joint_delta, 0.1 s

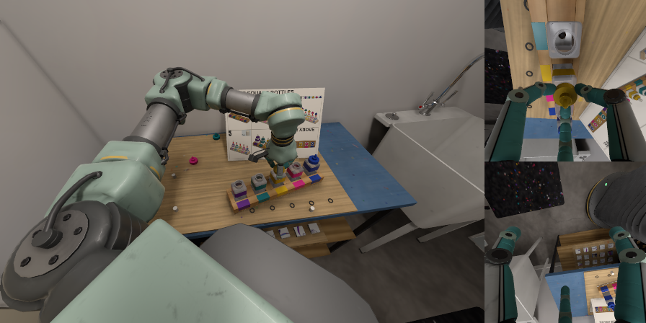R joints -7 112 22 118 -101 113 87, 334 -420 278, 0 0 -100, 0 100 0, 142, tips 0 -82 147, 71 41 147, -71 41 147. L joints 95 36 -94 118 -128 100 135, 469 129 131, 19 -4 -98, 12 99 -2, 32, tips 0 25 146, 21 -12 146, -21 -11 146. Torso joints 344. Base. Head 32 47. Camera 92 41 558, 57 37 -73, 54 -84 0

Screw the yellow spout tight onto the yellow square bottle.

L503479496440551517445485t500491496i489506495m511507495 B500500500
